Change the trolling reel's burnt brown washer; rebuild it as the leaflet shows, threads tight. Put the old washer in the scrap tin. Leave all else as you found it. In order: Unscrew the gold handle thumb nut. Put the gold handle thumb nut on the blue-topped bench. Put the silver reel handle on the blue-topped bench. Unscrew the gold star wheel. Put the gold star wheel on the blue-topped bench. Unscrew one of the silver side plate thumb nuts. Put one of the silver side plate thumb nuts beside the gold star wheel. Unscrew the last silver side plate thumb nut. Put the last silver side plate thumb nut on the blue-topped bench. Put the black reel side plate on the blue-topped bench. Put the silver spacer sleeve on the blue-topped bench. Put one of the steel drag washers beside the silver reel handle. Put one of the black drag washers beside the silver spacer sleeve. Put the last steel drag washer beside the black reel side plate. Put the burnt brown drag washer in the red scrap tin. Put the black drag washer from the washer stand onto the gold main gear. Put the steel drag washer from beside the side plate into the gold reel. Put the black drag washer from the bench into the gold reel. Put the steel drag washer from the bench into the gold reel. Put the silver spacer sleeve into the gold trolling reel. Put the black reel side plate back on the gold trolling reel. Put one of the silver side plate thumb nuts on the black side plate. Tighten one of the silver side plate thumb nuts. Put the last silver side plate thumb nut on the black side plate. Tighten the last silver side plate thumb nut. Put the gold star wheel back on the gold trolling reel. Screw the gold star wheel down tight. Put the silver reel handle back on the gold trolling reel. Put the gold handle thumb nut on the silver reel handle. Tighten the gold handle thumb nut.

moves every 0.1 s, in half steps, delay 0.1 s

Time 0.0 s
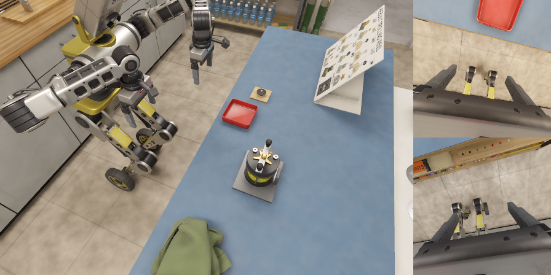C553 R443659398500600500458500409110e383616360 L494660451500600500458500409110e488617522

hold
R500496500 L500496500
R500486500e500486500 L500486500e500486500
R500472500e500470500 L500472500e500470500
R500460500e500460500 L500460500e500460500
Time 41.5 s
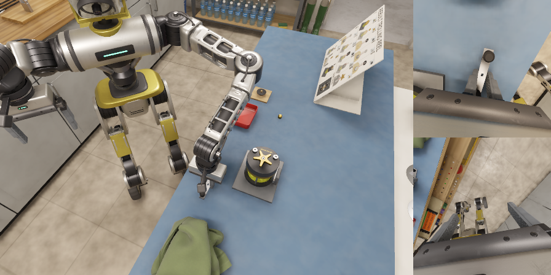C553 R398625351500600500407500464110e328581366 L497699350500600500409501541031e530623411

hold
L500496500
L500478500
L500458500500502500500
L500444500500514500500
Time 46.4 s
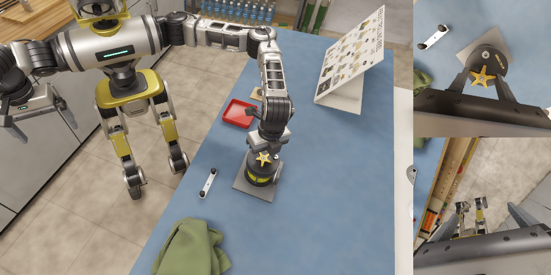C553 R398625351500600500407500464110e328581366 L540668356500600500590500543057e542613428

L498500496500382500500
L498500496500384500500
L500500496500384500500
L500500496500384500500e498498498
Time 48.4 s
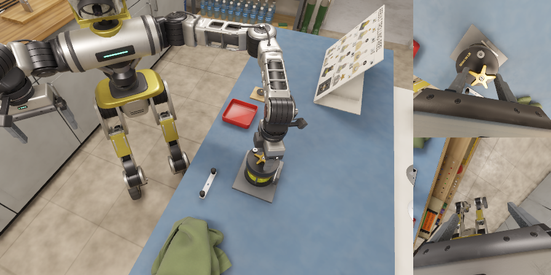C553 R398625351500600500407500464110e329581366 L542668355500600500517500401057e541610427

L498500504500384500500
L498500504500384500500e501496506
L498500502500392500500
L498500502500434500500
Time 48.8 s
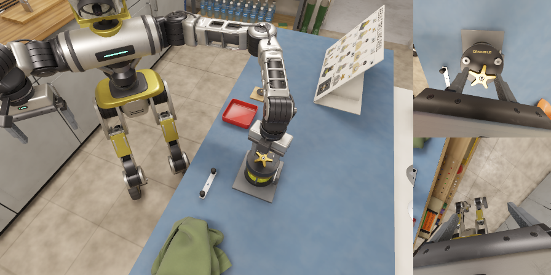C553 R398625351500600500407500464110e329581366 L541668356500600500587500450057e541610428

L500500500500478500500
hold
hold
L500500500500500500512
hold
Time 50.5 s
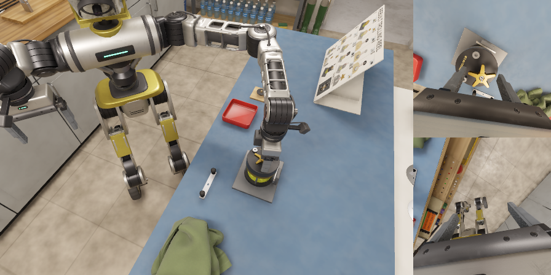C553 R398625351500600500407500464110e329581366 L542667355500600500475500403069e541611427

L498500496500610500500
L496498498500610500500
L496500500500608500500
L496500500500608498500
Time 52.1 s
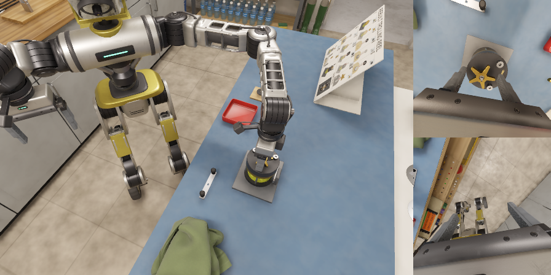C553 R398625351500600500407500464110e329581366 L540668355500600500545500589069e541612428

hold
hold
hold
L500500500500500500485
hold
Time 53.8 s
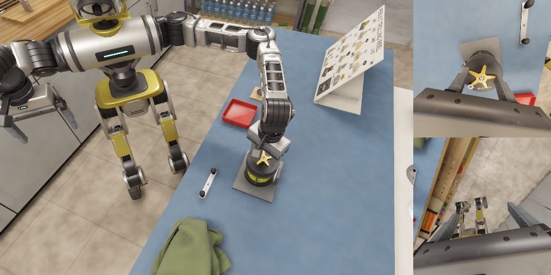C553 R398625351500600500407500464110e329581366 L540667354500600500424500565058e541612426

L504500498500392500500
L506500499500390500500
L506500501500390500500e500494502
L504500500500392500500
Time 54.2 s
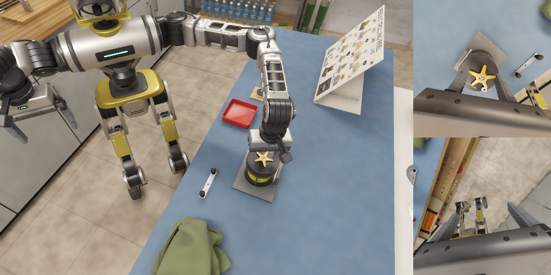C553 R398625351500600500407500464110e329581366 L541667354500600500401500487058e540611426

L504500502500392500500
L504500502498390500500
L504500504500390500500
L504500504500390500500e501494506
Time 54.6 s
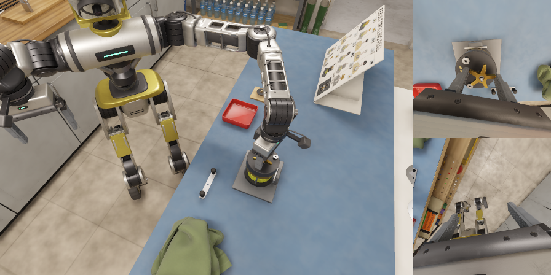C553 R398625351500600500407500464110e329581366 L542667354500600500443500418058e541611427

L502500504500390500500
L502500504500392500500
L500500504500392500500e501494506
L500500504500390500500
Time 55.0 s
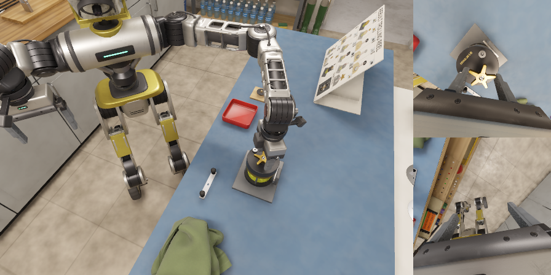C553 R398625351500600500407500464110e329581366 L542667355500600500523500403058e541611427

L498500504500390500500
L498500502500392500500
L498500502500416500500e500494500
L500500500500460500500
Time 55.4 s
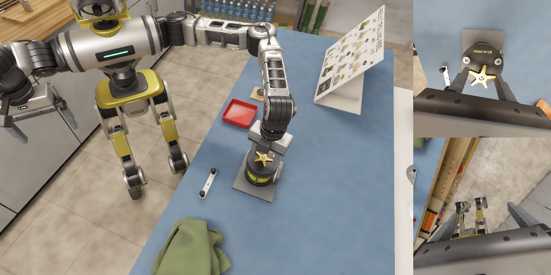C553 R398625351500600500407500464110e329581366 L541667356500600500587500452058e541610428

hold
hold
L500500500500500500512
hold
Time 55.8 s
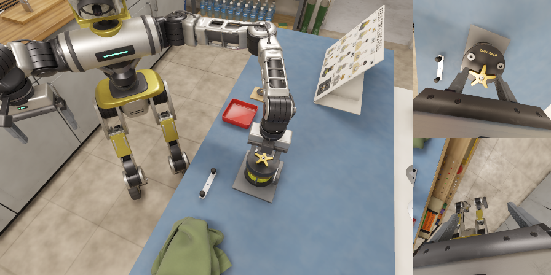C553 R398625351500600500407500464110e329581366 L541667356500600500595500468058e541609428

hold
L500500500
L500500500500508500500
L502500500500546500500
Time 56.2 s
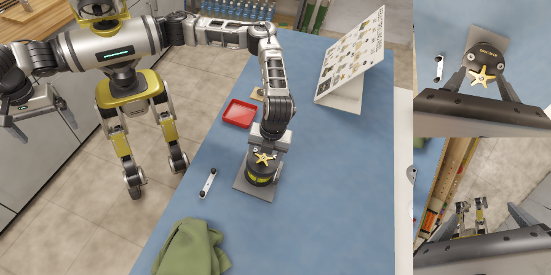C553 R398625351500600500407500464110e329581366 L541667356500600500594500467070e541609428

L504500498500588500500
L504500496500606498500
L500500496500608498500e498500496
L500502496500608500500
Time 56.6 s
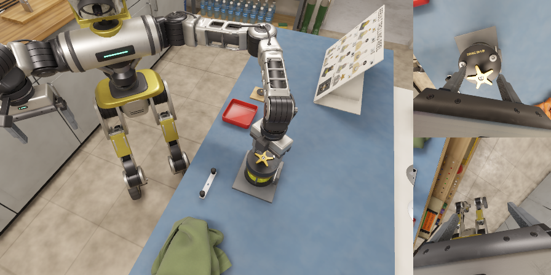C553 R398625351500600500407500464110e329581366 L542667355501600500555499416070e541610428

L500500496500610500500
L500500496502610500500e497498494
L498500496500608500500
L498500496500608500500
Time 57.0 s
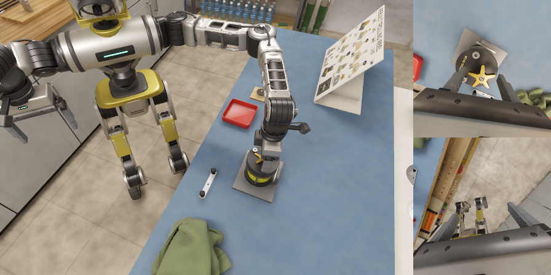C553 R398625351500600500407500464110e329581366 L542667354500600500474500403070e541610427

L498500498500610500500
L496500496500610500500e498498498
L496500498500608498500
L496500498500608498500
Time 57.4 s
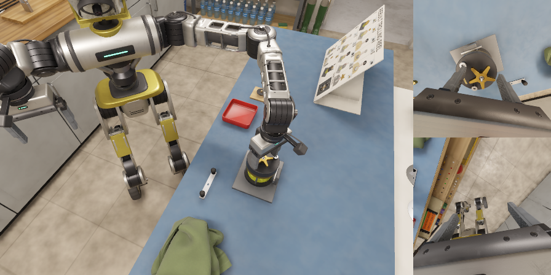C553 R398625351500600500407500464110e329581366 L541667354500600500411500454070e541611426

L496502500502608500500
L496500502502608500500e500500502
L496498502500610500500
L496498502500610500500
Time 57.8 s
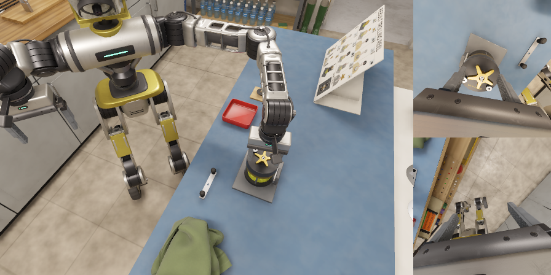C553 R398625351500600500407500464110e329581366 L540667354500600500411500545070e541612426

L498502504500608500500e502498504
L500502504500608500500
L500498504500608500500
L498500504500610500500
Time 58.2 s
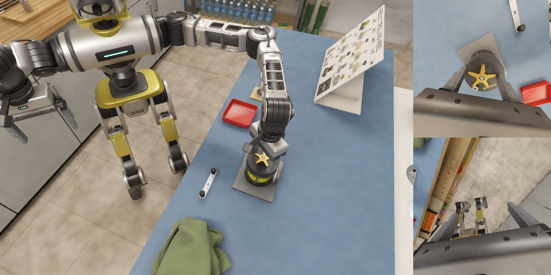C553 R398625351500600500407500464110e329581366 L540667354500600500464500593070e541612427

L500500504500610500500e502498504
L502500504500608500500
L502500504500600500500
L500500502500562498500
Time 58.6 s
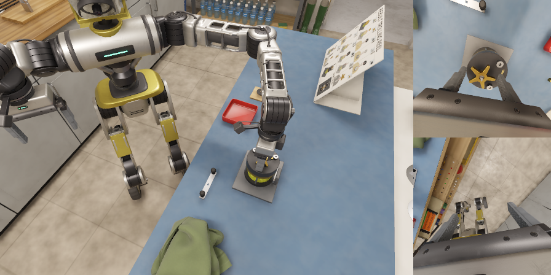C553 R398625351500600500407500464110e329581366 L540667355500600500544500590070e541612428

L500500500500522498500
L500500500500504500500
hold
L500500500500498500484
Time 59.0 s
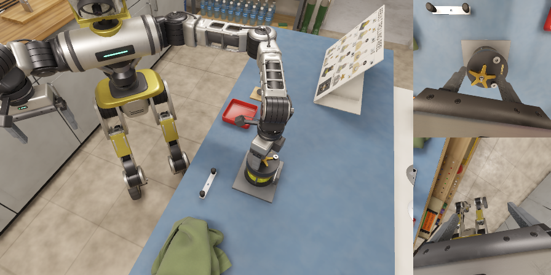C553 R398625351500600500407500464110e329581366 L540667356500600500560500580070e541612428

hold
L500500500500500500500
hold
L500500500500492500500
L500500498500454500500e498492498
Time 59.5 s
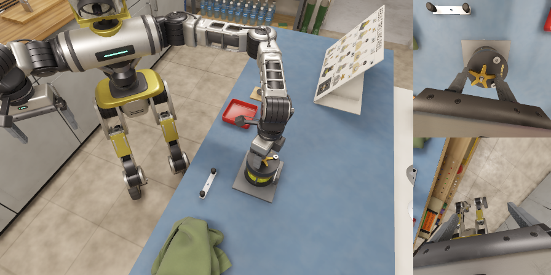C553 R398625351500600500407500464110e329581366 L540667356500600500559500581058e541613428

L498500496500412500500
L500500496500394500500
L500500496500392500500
L500500496500390500500e498496498
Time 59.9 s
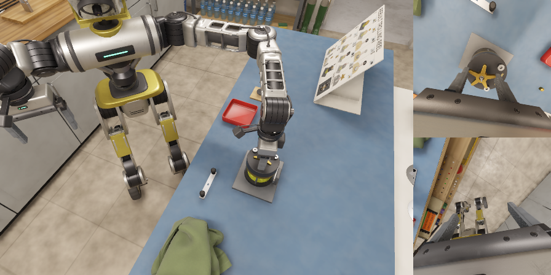C553 R398625351500600500407500464110e329581366 L540667355500600500508500600058e541612427

L502500496498390500500
L502500496500392500500
L504500496500392500500
L504500496498390500500e500496502
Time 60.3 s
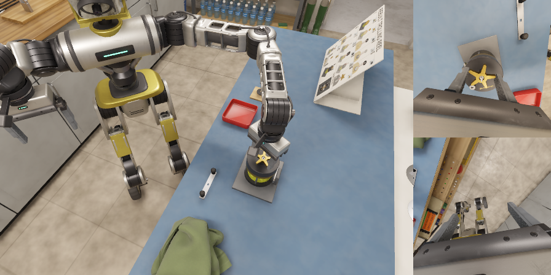C553 R398625351500600500407500464110e329581366 L540667354500600500432500573058e541612426

L504500498500390500500
L506500499500392500500
L506500501500392500500e500494500
L506500501500390500500
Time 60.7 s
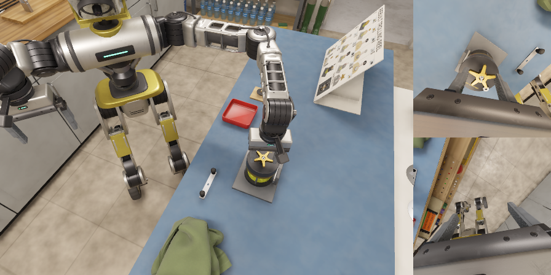C553 R398625351500600500407500464110e329581366 L541667354500600500401500488058e540611426

L504500502500390500500
L504500502500390500500
L504500502500392500500e501496506
L504500504500392500500
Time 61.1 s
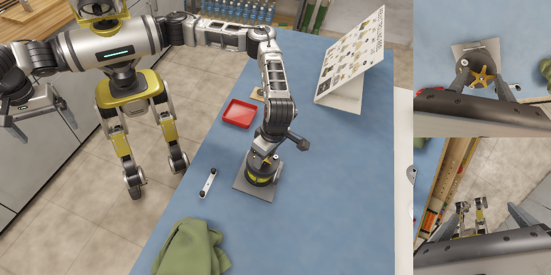C553 R398625351500600500407500464110e329581366 L541667354500600500435500424058e541611426

L502500504500390500500
L502500504500390498500e501496506
L500500504500392500500
L500500504500392500500
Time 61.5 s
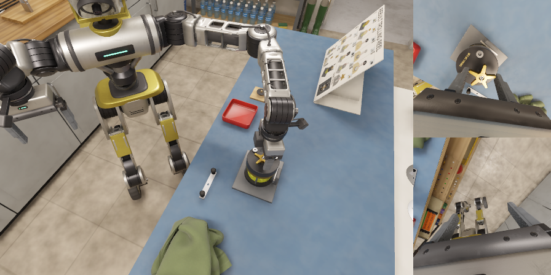C553 R398625351500600500407500464110e328581366 L542667355500600500513500401058e541610427

L498500504500390500500e501496506
L498500504500390500500
L498500502500398500500
L498500502500438500500e500494502
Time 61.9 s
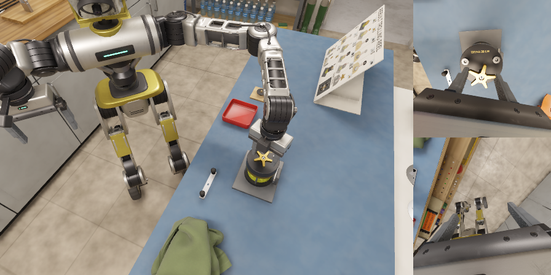C553 R398625351500600500407500464110e328581366 L541667356500600500582500443058e541610428

L500500500500478500500
hold
hold
L500500500500500500512
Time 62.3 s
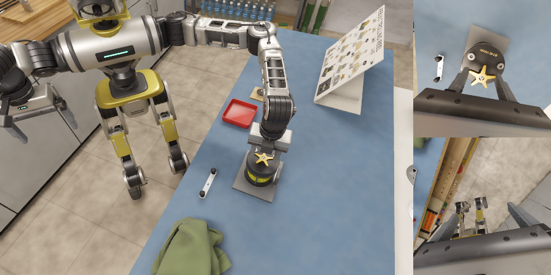C553 R398625351500600500407500464110e329581366 L541667356500600500595500468058e541609428

hold
hold
hold
L500500500500508500500
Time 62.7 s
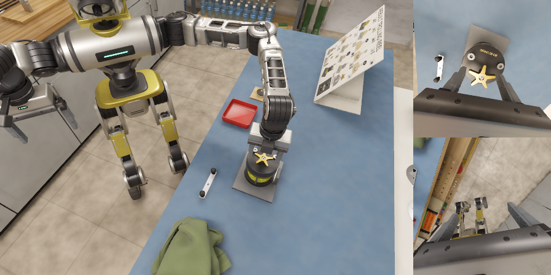C553 R398625351500600500407500464110e329581366 L541667356500600500595500468070e541609428

L502500500500548500500
L504500498500588500500
L504500496500604500500
L500500496500608500500e498498498
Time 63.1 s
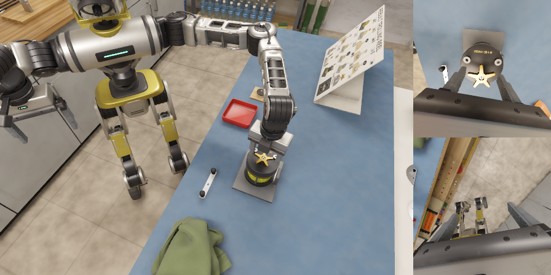C553 R398625351500600500407500464110e329581366 L542667356500600500578500437070e541610428

L500502496500610500500
L500500496500610500500
L500500496500610500500
L500500496500608500500e498498498
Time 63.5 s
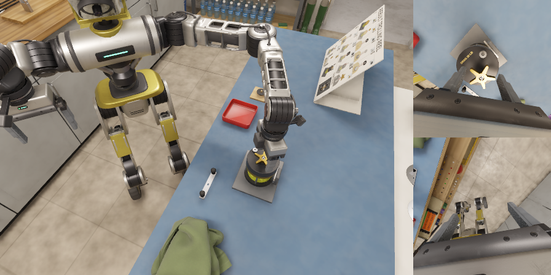C553 R398625351500600500407500464110e329581366 L542667355500600500495500400070e541611427

L498500496500608498500
L496500496500610498500
L496500498500610500500
L498500498500608500500e498496496
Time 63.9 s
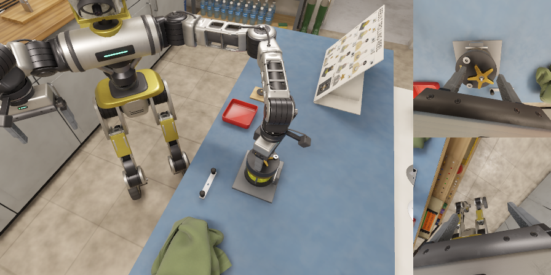C553 R398625351500600500407500464110e329581366 L541667354501600500429500429070e541611426

L496500500500608500500
L496500500500608500500
L496500500500608500500
L498500502500610500500e500496498
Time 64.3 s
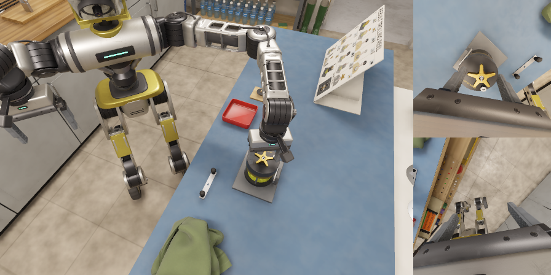C553 R398625351500600500407500464110e329582366 L541667354500600500400500505070e541611426

L496500504500610498500
L498500502500600498500
L500500502500562500500
L498500500500522500500
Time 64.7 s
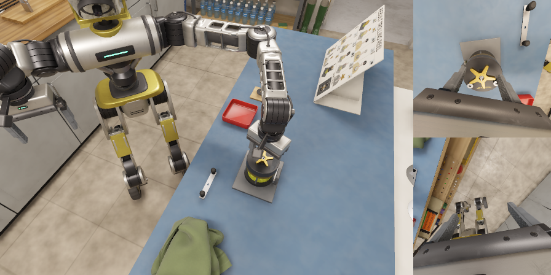C553 R398625351500600500407500464110e329581366 L540667354501600500435501576070e541611427

hold
hold
L500500500500498500484
hold
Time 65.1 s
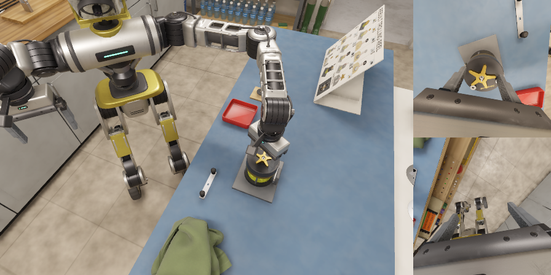C553 R398625351500600500407500464110e329581366 L540667354501600500443501582070e541612427

L500500500500500500500
hold
L502500500500492500500
L502500498500454500500
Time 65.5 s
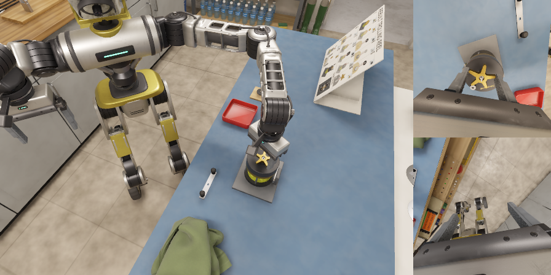C553 R398625351500600500407500464110e329581366 L540667354501600500442501581058e541612427

L504500498500412500500
L504500498500396500500e498494496
L504500498500392500500
L504500498500392502500
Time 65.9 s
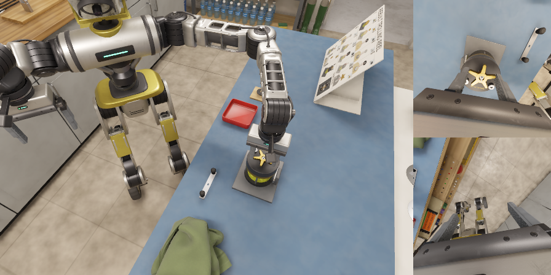C553 R398625351500600500407500464110e329581366 L540667354501600500404501530058e540611426

L506500501500392502500e500498500
L506500501500392500500
L504500502500392500500
L504500502498392500500e502496502
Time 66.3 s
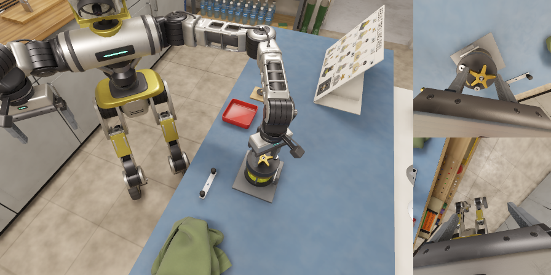C553 R398625351500600500407500464110e329581366 L541667354500600500414500449058e540611426

L504500502498392500500
L504500504500392500500
L502500504500392500500e501496506
L502500504498392500500
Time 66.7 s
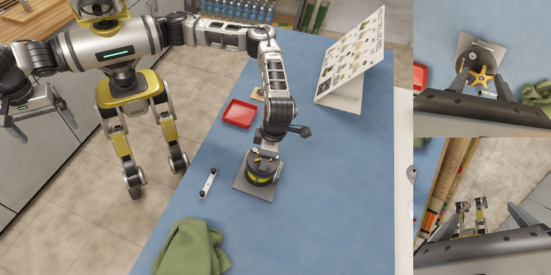C553 R398625351500600500407500464110e329581366 L542667355500600500479500402058e541611427

L500500504498390500500
L500500504500390500500e501498506
L498500504498392500500
L498500504498392500500e502492502
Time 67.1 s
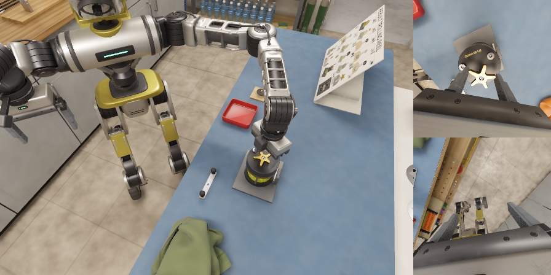C553 R398625351500600500407500464110e329581366 L542667356500600500559500419058e541610427

L496500502500400500500
L498498500500438500500
L500494500
hold
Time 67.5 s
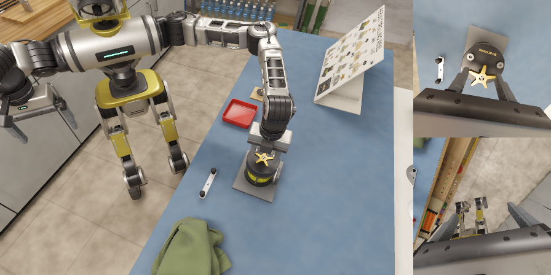C553 R398625351500600500407500464110e329581366 L541667356500600500594499465058e541609428

L500498500500500500500
hold
hold
L500484500
L500468502
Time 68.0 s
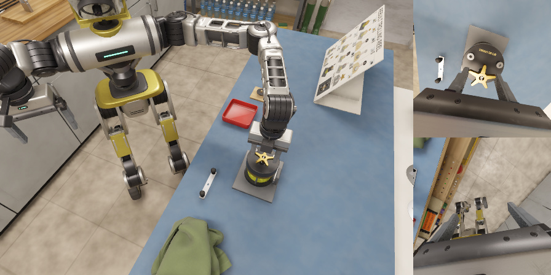C553 R398625351500600500407500464110e329581366 L541666356500600500594500465058e541609428

L502458504500508500500
L505460512500518500500
L516470544500534500500
L527484577502550500500
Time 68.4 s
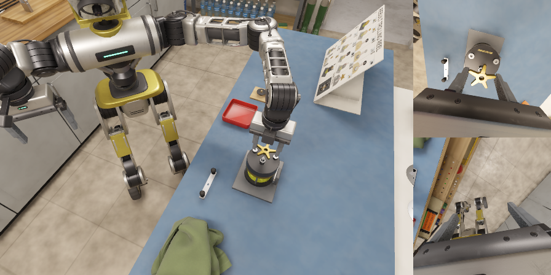C553 R398625350500600500407500464110e329581366 L542657358501600499590499456058e542606430

L534492593502556500500
L535500598500558500500
L535510598500560502500
L534524595502566500500
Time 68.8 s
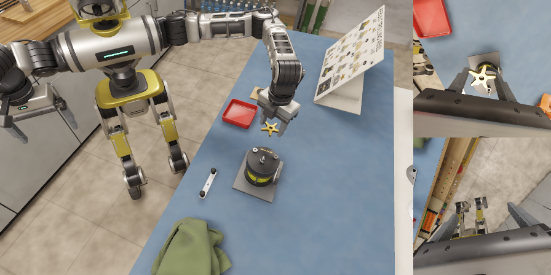C553 R398625351500600500407500464110e329581366 L550656379501600499562499422058e547608449

L529546581502570500500
L522568562502572500500
L515588539502570500500
L506600521500566500500
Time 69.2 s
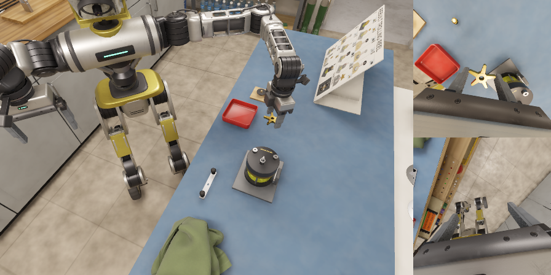C553 R398625351500600500407500464110e329581366 L555668395500600500514500401058e547614466

L503604508500562500500e502510498
L502600502500556500500e503508486
L502582498500544500500e503508484
L500560500498532500500e501508486
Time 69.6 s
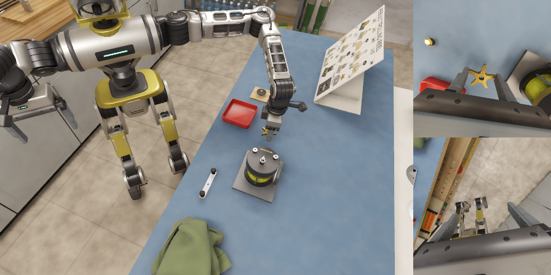C553 R398625351500600500407500464110e328581366 L556691397500600501469500405058e547616467

L498536500498518500500
L500522500
hold
L500502500
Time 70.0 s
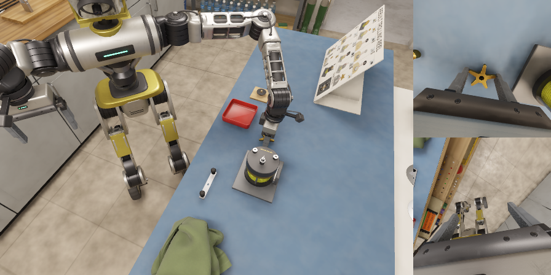C553 R398625351500600500407500464110e329581366 L556699397500600500458500409058e547618464

hold
hold
L500500500500500500517
hold
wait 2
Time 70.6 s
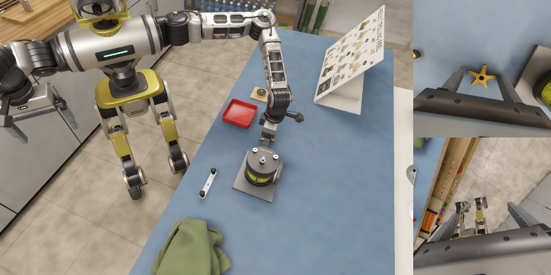C553 R398625351500600500407500464110e329581366 L556699397500600500458500409075e547618464

L500490500500502500500
L500472500500508500500
L500456500500526500500
L500446500500550500500
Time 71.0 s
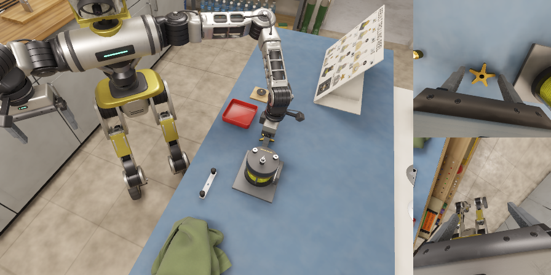C553 R398625351500600500407500464110e329581366 L556694397500600500454500411075e547617466

L498444500500566500500
L498444500500572500500
L500444500502572500500
L500444498502572500500
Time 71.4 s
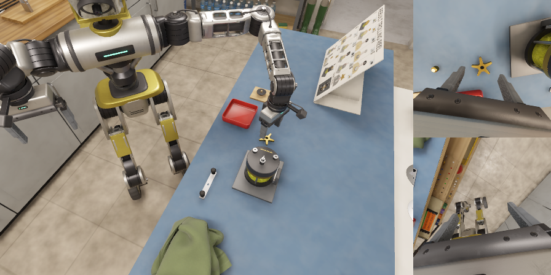C553 R398625351500600500407500464110e329581366 L556683397500600499421500439075e547616468

L498448496500572500500
L495452493500572500500
L493456489500572500500
L491460485500572498500
